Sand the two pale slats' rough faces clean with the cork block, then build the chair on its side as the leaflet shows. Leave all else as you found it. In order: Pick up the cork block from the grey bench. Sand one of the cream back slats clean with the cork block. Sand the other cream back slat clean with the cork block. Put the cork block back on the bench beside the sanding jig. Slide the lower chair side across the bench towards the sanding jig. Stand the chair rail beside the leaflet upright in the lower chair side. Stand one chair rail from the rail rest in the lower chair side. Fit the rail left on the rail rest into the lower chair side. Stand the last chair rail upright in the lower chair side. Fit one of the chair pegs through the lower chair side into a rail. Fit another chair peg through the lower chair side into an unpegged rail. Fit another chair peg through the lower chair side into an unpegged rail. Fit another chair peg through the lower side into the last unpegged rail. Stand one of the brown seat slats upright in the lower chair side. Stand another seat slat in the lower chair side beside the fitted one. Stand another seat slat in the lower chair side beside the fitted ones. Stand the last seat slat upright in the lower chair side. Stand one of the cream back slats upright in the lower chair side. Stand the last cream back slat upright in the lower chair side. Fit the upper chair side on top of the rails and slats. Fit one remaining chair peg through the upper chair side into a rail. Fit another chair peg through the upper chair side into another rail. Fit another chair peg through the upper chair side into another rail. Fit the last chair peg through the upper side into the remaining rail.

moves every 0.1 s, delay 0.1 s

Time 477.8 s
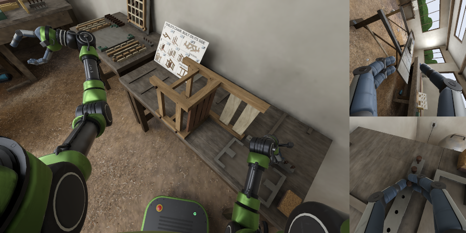C555 R632681314567571477468500405006t500490645i512509646m488516646e556659232 L349586387414526457463409519052t500535645i512466646m488466647e426614328 E508555

Rt500507497i500495498m500493498
Rt500508497i500494498m500492498
hold
Rt500504498i500497499m500496499
Rt500500499i500501500m500500499
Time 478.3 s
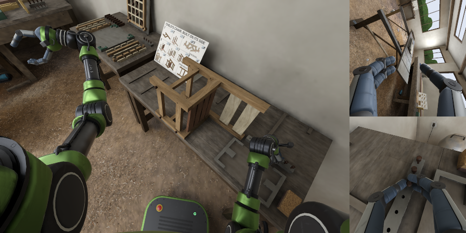C555 R632680314567571477468499405005t500490645i512508646m488516647e556659232 L349586387414526457463409519052t500535645i512466646m488466647e426614328 E508555

Rt500498500i500502500m500502500
Rt500497500i500503500m500503500
Rt500496500i500504500m500505500
Rm500502500
R500499499m500498500
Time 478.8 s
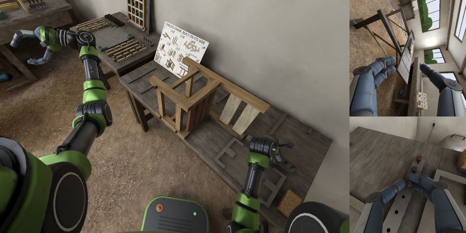C555 R632681314567571477468500405014t500486645i512513646m488520646e556659232 L349586387414526457463409519052t500535645i512466646m488466647e426614328 E508555

Rt500497500i500504500
hold
hold
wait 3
R500499499t500503500i500496500m500496500
Ri500495500
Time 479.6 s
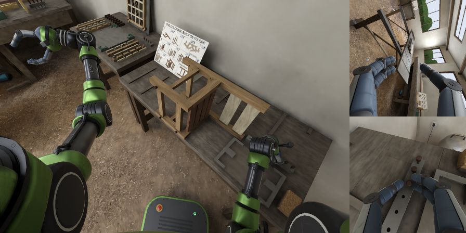C555 R632680314567571477468500405014t500484645i512515646m488516646e556659232 L349586387414526457463409519052t500535645i512466646m488466647e426614328 E508555

Rt500503501m500495500
Rt500503501i500495500m500495500
Rt500504500i500495500m500495500
Rt500505500i500495500m500495500
Rt500502500i500499500m500499500
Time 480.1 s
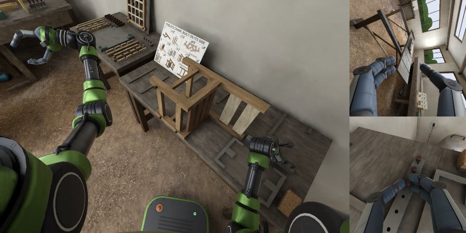C555 R632680314567571477468500405006t500487646i512510647m488511647e556659232 L349586387414526457463409519052t500535645i512466646m488466647e426614328 E508555

Rt500505498i500497498m500497498
Rt500508496i500494497m500495497
Rt500510495i500492496m500493497
hold
Ri500492497m500493498
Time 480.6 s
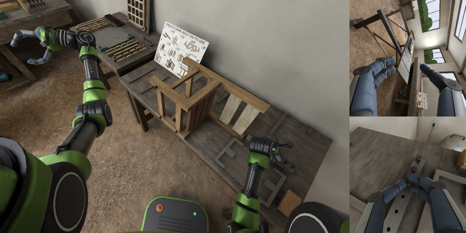C555 R631680314567571477468500405002t500490645i512509646m488510646e556659232 L349586387414526457463409519052t500535645i512466646m488466647e426614328 E508555

Rt500508497
Rm500492497
hold
hold
R501498499500500497500
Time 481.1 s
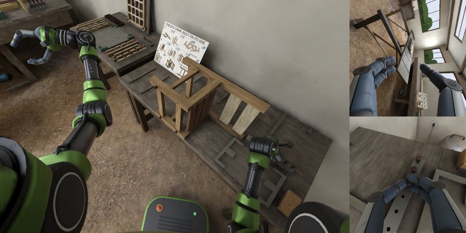C555 R631680314567571477468500405002t500489645i512508646m488510646e556659232 L349586387414526457463409519052t500535645i512466646m488466647e426614328 E508555

R501496499499500494500
R501495498498500491500
R502494498497500491500
R503495497498500493500
R504495497
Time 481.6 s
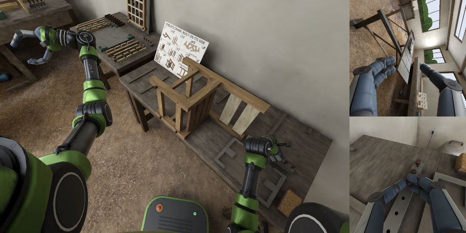C555 R632678314574563475468500405002t500489645i512508646m488509646e556659231 L349586387414526457463409519052t500535645i512466646m488466647e426614328 E508555

R504494498
R504493498t500503499i500498499m500498500
R503487498t500502499i500499500m500499500
R502484497m500499500
R501488498t500502500i500499500m500499500
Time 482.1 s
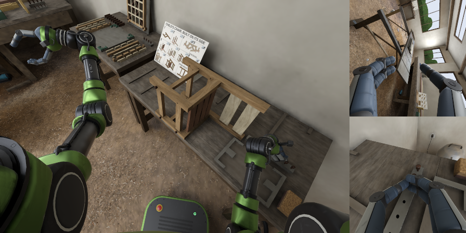C555 R633674313575562476468501405000t500494643i512505645m488506645e556659231 L349586387414526457463409519052t500535645i512466646m488466647e426614328 E508555

Rt500499502i500500501m500500501
Rt500500502i500499501m500498501
Rt500499501i500501501m500500501
Rt500504498i500496499m500497499
Rt500505497i500496498m500496498
Rt500500499i500501499m500501499
Rt500491501i500509501m500509501
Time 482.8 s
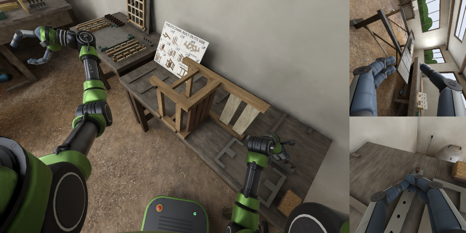C555 R633673313575562475468501405000t500495644i512504646m488504646e556659232 L349586387414526457463409519052t500535645i512466646m488466647e426614328 E508555

Rt500487502i500513501m500512501
hold
Rm500506500
Rt500498500m500503500
hold
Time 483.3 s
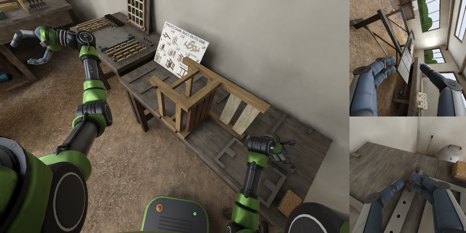C555 R633673313575562475468501405017t500482646i512517647m488516646e556659232 L349586387414526457463409519052t500535645i512466646m488466647e426614328 E508555

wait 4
R501500500501500505500
R502500500501501510500
R503500501502501514500
R503500501502501515500
R503500501502501516500
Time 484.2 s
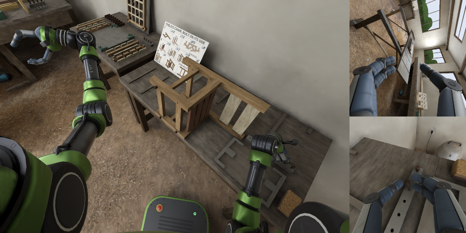C555 R634673314567570476468498405018t500482646i512517647m488517646e557659235 L349586387414526457463409519052t500535645i512466646m488466647e426614328 E508555

R503500501501501516500
R503500501501501516500
R503500501501501515500
R503501500502501514500
R503500500502501513500
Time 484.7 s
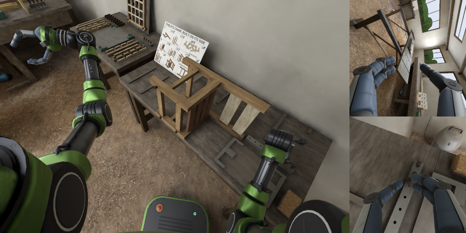C555 R634674315547585476467492406018t500482646i512517647m488517646e561659243 L349586387414526457463409519052t500535645i512466646m488466647e426614328 E508555

R502500499501501509500
hold
hold
hold
R502503499
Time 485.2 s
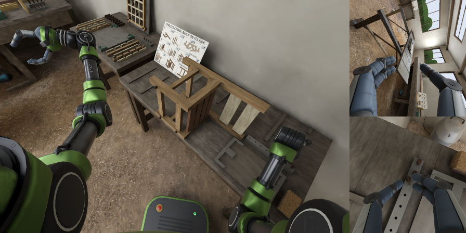C555 R634674315540588477467490406018t500482646i512517647m488517646e563658245 L349586387414526457463409519052t500535645i512466646m488466647e426614328 E508555

R503505498
R504508498
R503508498
R503507498
R503506497
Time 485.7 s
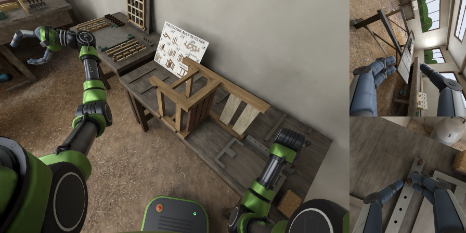C555 R635677314540588476467490406018t500482646i512517647m488517646e563658244 L349586387414526457463409519052t500535645i512466646m488466647e426614328 E508555

R503505497
R502504498
hold
hold
hold
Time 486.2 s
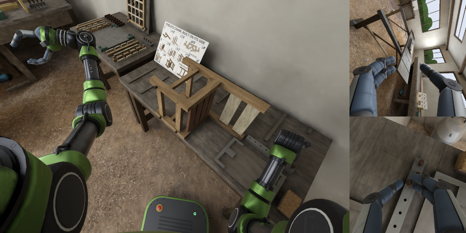C555 R636679314541588476467490406018t500482646i512517647m488517646e563658244 L349586387414526457463409519052t500535645i512466646m488466647e426614328 E508555

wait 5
R501500499498504501500
R501500499496508501500
R501500500495510501500
R501500501494511501500
R501500501494511501500
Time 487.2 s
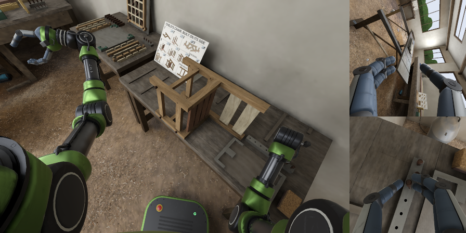C555 R636679314537587468458485410018t500482646i512516646m488517646e565658248 L349586387414526457463409519052t500535645i512466646m488466647e426614328 E508555

R501500500493511501500
R501500500494511501500
R501499500494510501500
hold
hold
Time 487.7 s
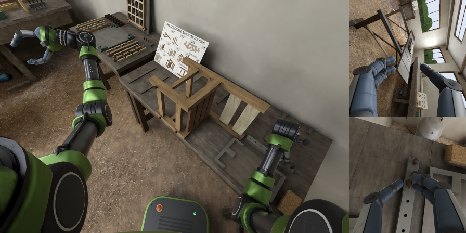C555 R637679314530585456446477419018t500482646i512517646m488517646e569656255 L349586387414526457463409519052t500535645i512466646m488466647e426614328 E508555

hold
hold
R501500499
Rt500505500i500496500m500496500
Ri500495500m500495500
Rt500506500i500495500
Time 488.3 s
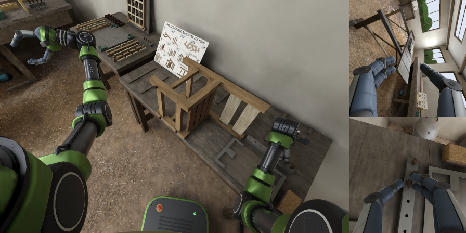C555 R637679314530584455445476420012t500485646i512514647m488514647e569656255 L349586387414526457463409519052t500535645i512466646m488466647e426614328 E508555

Rt500506500i500495500m500495500
Rt500506500i500495500m500495500
Rt500501500i500498500m500499500
Rt500504498i500498499m500497499
Rt500508496i500495497m500494497
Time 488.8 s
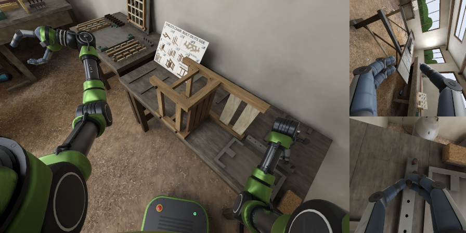C555 R637679314530584455445476420005t500489646i512511647m488512647e569656255 L349586387414526457463409519052t500535645i512466646m488466647e426614328 E508555

Rt500510495i500493497m500492497
Rm500492497
Rt500509496
Rm500491497
hold
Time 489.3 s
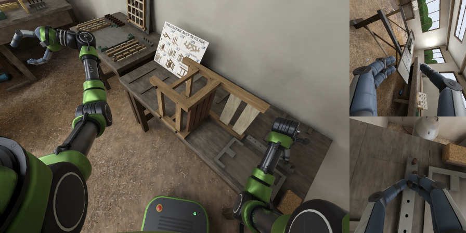C555 R637679314530584455445476420002t500491645i512510646m488512647e569656255 L349586387414526457463409519052t500535645i512466646m488466647e426614328 E508555

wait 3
R501499499
hold
hold
R501498499
R502496499
R503494499
R503492498
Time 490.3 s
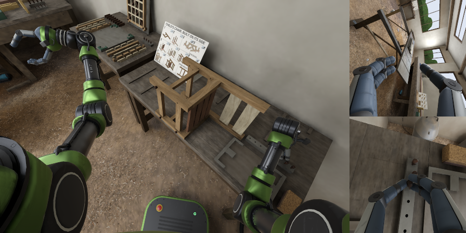C555 R637678314530584455445476420002t500491645i512509646m488512647e569656255 L349586387414526457463409519052t500535645i512466646m488466647e426614328 E508555

R503490498t500508497m500490495
R502487499
R502484499
R501482499
R500487499
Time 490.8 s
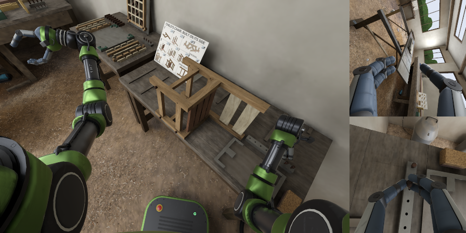C555 R638673314530584455445476420002t500491645i512509646m488511646e570656257 L349586387414526457463409519052t500535645i512466646m488466647e426614328 E508555

R500493499
R500497499500501500500
hold
hold
hold
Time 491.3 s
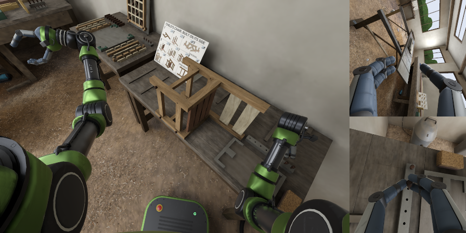C555 R638670314529584455445476420002t500491645i512509646m488511646e571655258 L349586387414526457463409519052t500535645i512466646m488466647e426614328 E508555

R484496496500494494500
R468491493499488489500
R455486490498483485500
R453482490498482484500
R454481492497482484500
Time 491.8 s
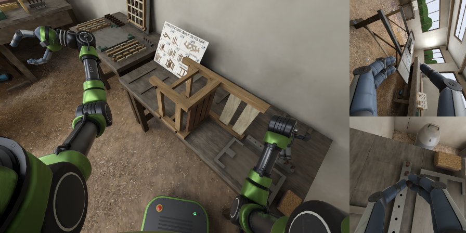C555 R628667312545579459453482413002t500491645i512509646m488511646e562658247 L349586386414526457463409519052t500535645i512466646m488466647e426614328 E508555

R455481496497482484500
R455482501496483484500
R455483505496483484500
R455484510495483483500
R454486513495484483500
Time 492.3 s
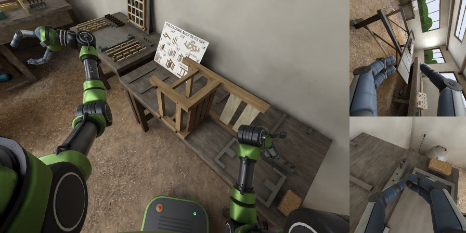C555 R607658313574561473476486404002t500491645i512509646m488511646e557659233 L349586387414526457463409519052t500535645i512466646m488466647e426614328 E508555

R453487517496484483500
R453488518497484482500
R452488519497484482500
R452488518498485482500
R451488518498485482500
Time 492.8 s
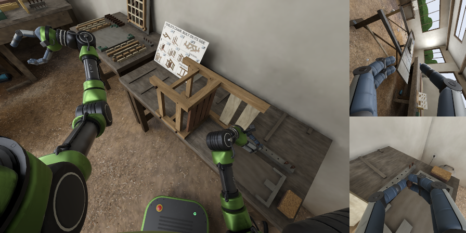C555 R589653320591540488494485401002t500491645i512509646m488511646e559659232 L349586387414526457463409519052t500535645i512466646m488466647e426614328 E508555

R452488516499485482500
R452488515499484482500
R453487512499484482500
R454487510499484482500
R455487507499484482500
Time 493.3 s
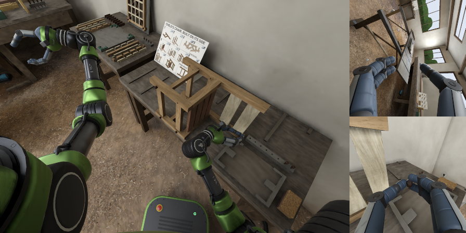C555 R568647327599514510512483402002t500491645i512509646m488511646e559659234 L349586387414526457463409519052t500535645i512466646m488466647e426614328 E508555

R455488504500484482500
R455488501500484482500
R454487499500484482500
R453487497500483482500
R451487495501483482500
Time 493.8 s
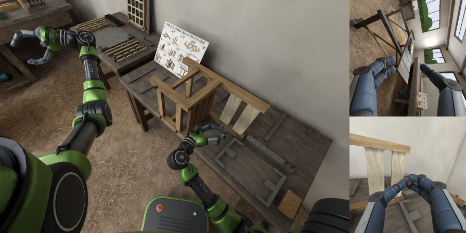C555 R546640330592486535531476408002t500491645i512509646m488511646e561659233 L349586387414526457463409519052t500535645i512466646m488466647e426614328 E508555

R450488494502483482500t500507497i500493497
R450488493502483483500
R450488494502483483500
R451488495503483483500
R452487496503483483500
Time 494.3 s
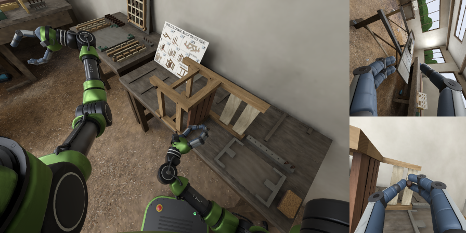C555 R526635328577465554545469416002t500490645i512509646m488511646e562659234 L349586387414526457463409519052t500535645i512466646m488466647e426614328 E508555

R453487499503483482500
R455487502503483482500
R458487508503484482500
R462487514503484482500
R467486520504485481500
